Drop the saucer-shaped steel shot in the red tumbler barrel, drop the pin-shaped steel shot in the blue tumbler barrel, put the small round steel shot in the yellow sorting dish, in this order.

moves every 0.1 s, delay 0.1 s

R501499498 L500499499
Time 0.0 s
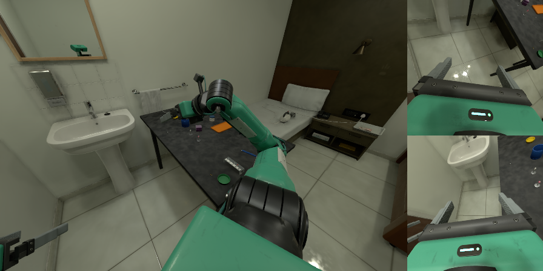C532 R472556374429552547564523573110e575592369 L397597294501566576599487509110e377612177

R500497499 L500498499
R500493499e500493500 L501494499e500495500
R501487498e500488500 L501488498e501489500
R501482498e500484499 L500482498e501483499
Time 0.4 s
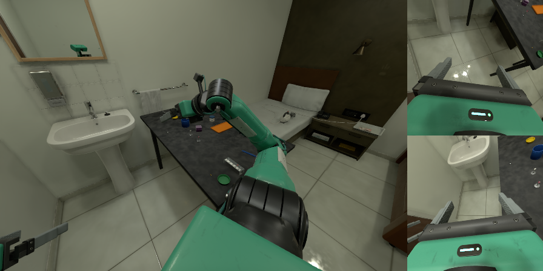C532 R472555374429552546564523573110e575592369 L397596294501566575599487509110e377613177

R501478498e500479500 L500479498e500479500
R500474499e500474502 L500475499e499477501
R500472499e500471503 L501472499e498476503
R500475499e501474501 L500474499e499477502
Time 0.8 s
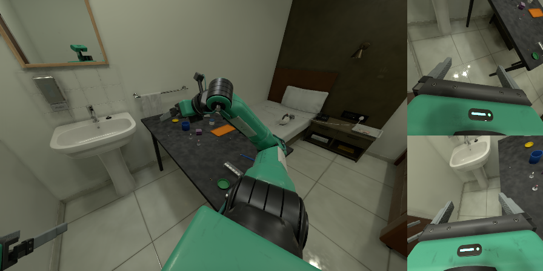C532 R472554374429552547565523573110e574590370 L397595294501566575599487509110e377611178

R501478498e501479500 L500478499e500479500
R501478498e500480500 L500479499e500480500
R501478498e500479500 L501478498e500480500
R500478498e500478500 L501477498e500479500
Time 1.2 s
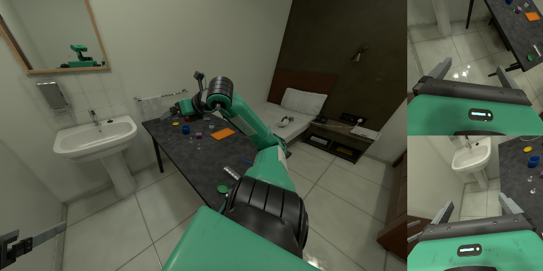C532 R472554374429552547564523573110e574590370 L397595294501566575599487509110e377611178

R500478498e500477500 L501478499e500479500
R501477498e500478500 L500478499e500479500
R501477499e500478500 L500478499e500479500
R500478499e501478500 L500478498e500479500
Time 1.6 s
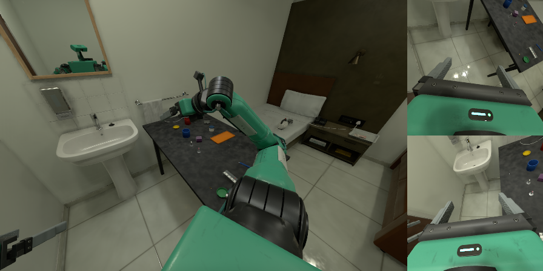C532 R472554374429552547564523573110e574591370 L397595294501566575599487509110e377613178

R500479498e501479500 L501479498e500480500
R501479498e500479500 L501479498e500480500
R501480498e500481500 L500480499e500481500
R501480498e500480500 L500480499e500481500
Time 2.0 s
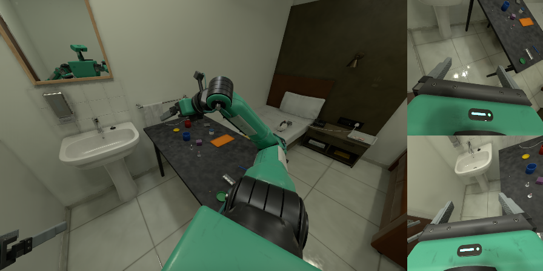C532 R472554374429552547564523573110e575591370 L397595294501566575599487509110e377612178

R500480498e500480500 L500480499e501481500
R500480498e500480499 L501480498e501481499
R501483498e501484498 L501484498e502482498
R501488499e501489498 L501489498e502487498
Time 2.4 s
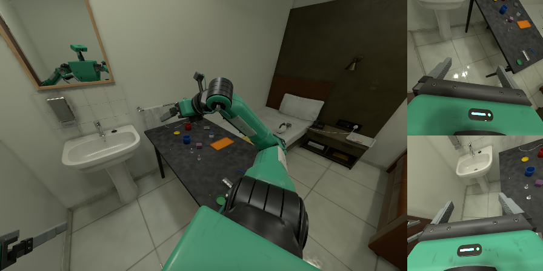C532 R472555374429552546564523573110e575591369 L397596294501566575599487509110e377612177

R500493499 L500494498
hold
hold
R501498498
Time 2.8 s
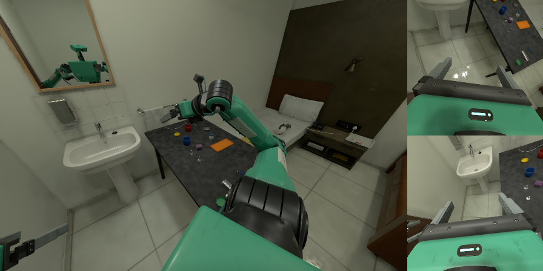C532 R472556374429552546564523573110e575592369 L397597294501566575599487509110e377612177

hold
hold
B503500496
B508500487
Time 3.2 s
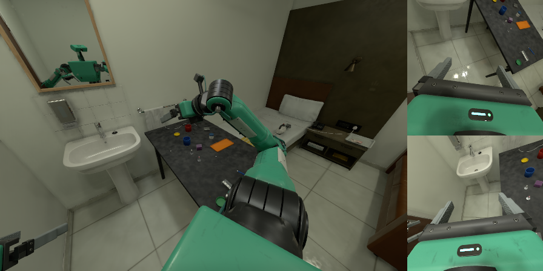C532 R472556374429552547564523573110e574592369 L397596294501566575599487509110e377612177

B516500475
B524500463
L499500501 B531500452
B536499443
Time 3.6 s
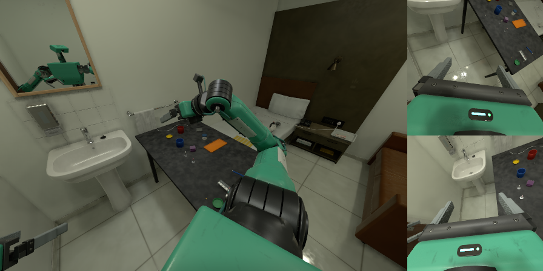C532 R471556374429552547564523573110e573591370 L396596294501566575599487509110e379612174

B541499435
B544498429
B547498425
B548498423
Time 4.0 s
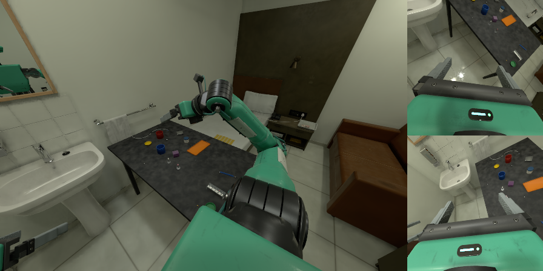C532 R472556374429552547564523573110e575592369 L397596294501566575599487509110e377612178

B548498423
B547498426
B545499429
B540499435
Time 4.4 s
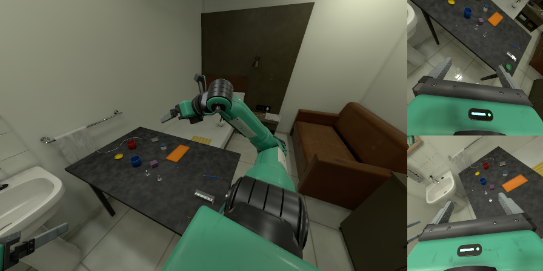C532 R472556374429552546564523573110e575592369 L397596294502566575599487509110e378612177

B535499444
B529499454
B523500464
B515500476
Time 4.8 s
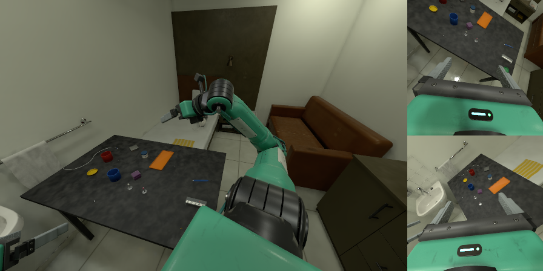C532 R472556374429552546564523573110e575592368 L397596294501566575599487509110e378612177

B507500488
B504501497
B508503500
B516505500
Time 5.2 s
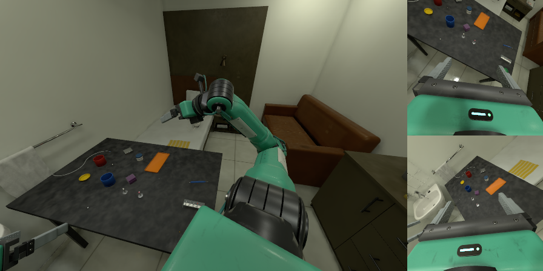C532 R472555374428552547564523573110e574592369 L397596294501566575599487509110e377612177

B525508501
B533511501
B539513500
B545514500
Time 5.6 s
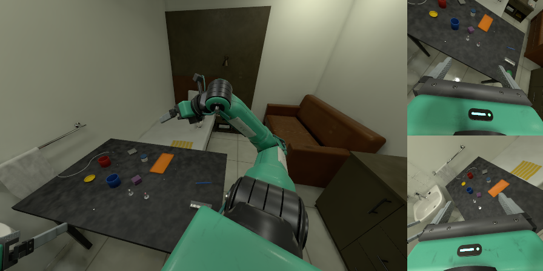C532 R471556374429553546564523573110e574591369 L396597294501566575599487510110e377612177

B550516500
B554518500
B558519500
B561519501
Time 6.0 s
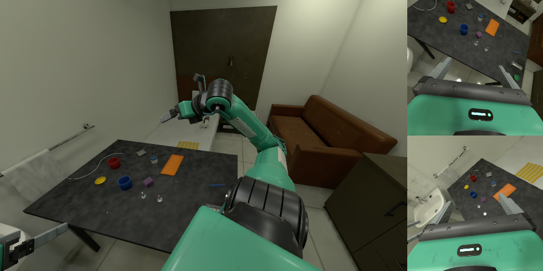C532 R472556374429552546564523573110e577591368 L396596294501566575599487509110e380612176

B562520501
B562520500
B562520500
B560519500
